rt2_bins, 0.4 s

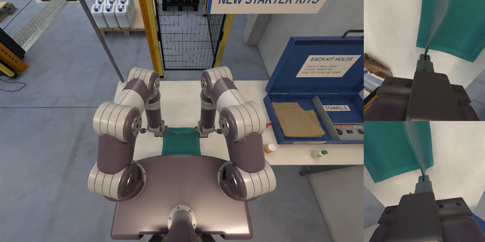R 379 -120 911, 31 0 -95, 95 0 31, 2. L 386 125 911, 32 -1 -95, -95 0 -32, 3. Base. Head 0 62. Camera 7 0 1754, 47 0 -88, 0 -100 0

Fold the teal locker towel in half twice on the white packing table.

0 124 128 123 128 118 128 255 124 128 123 128 119 128 255 128 128 128 128 128
